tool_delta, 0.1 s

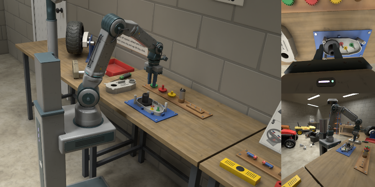R 120 761 1801, -1 100 0, 68 1 -74, 30. Base. Camera 888, 3 42 91, 100 -7 0

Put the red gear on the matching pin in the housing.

R555485513500500502500 B500500500
